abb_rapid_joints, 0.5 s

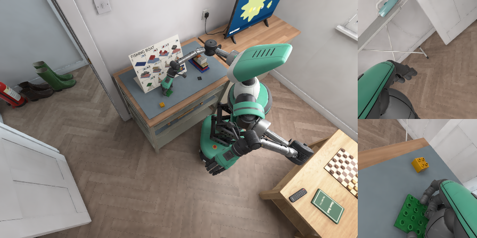R joints 99 39 -88 87 98 -51 -22, 603 -51 18, 2 2 -100, 42 91 2, 34, tips 15 13 110, 15 80 111, 6 43 74, -10 40 66, -21 39 60. L joints 95 145 -43 131 105 -83 33, 244 500 265, 0 1 -100, -77 -64 0, 96, tips 15 12 123, 21 -106 124, 4 -106 125, -13 -107 122, -28 -104 102. Torso joints 145. Base. Camera 436 716 1054, 4 -46 -88, -99 -16 4
T_ROB_R: MoveAbsJ [99.2,38.5,-88.4,86.6,98.5,-51.4,-21.8], vmax, fine, tool0;
T_ROB_R: g_MoveTo 34.0;
T_ROB_R: Set_thumb [15.3,12.8,109.9];
T_ROB_R: Set_index [15.3,80.4,110.5];
T_ROB_R: Set_middle [6.4,43.3,74.3];
T_ROB_R: Set_ring [-9.7,40.3,65.7];
T_ROB_R: Set_little [-21.4,39.2,59.6];
T_ROB_L: MoveAbsJ [94.8,145.1,-42.5,130.7,104.5,-83.0,33.2], vmax, fine, tool0;
T_ROB_L: g_MoveTo 96.0;
T_ROB_L: Set_thumb [15.1,12.0,123.1];
T_ROB_L: Set_index [21.1,-105.7,124.2];
T_ROB_L: Set_middle [4.0,-106.3,125.3];
T_ROB_L: Set_ring [-12.5,-106.8,121.6];
T_ROB_L: Set_little [-28.1,-104.4,102.2];
Set_torso [144.6];
Set_base [0.0,0.0,0.0];

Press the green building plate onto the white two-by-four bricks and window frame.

T_ROB_R: MoveAbsJ [99.1,38.4,-88.4,86.6,98.4,-51.5,-21.8], vmax, fine, tool0;
T_ROB_R: g_MoveTo 17.0;
T_ROB_R: Set_thumb [15.0,18.5,109.2];
T_ROB_R: Set_index [15.8,73.7,109.5];
T_ROB_R: Set_middle [6.5,43.3,72.3];
T_ROB_R: Set_ring [-9.7,40.3,63.7];
T_ROB_R: Set_little [-21.4,39.2,57.6];
T_ROB_L: MoveAbsJ [94.8,145.1,-42.6,130.6,104.5,-83.0,33.2], vmax, fine, tool0;
Set_base [0.0,0.1,0.0];
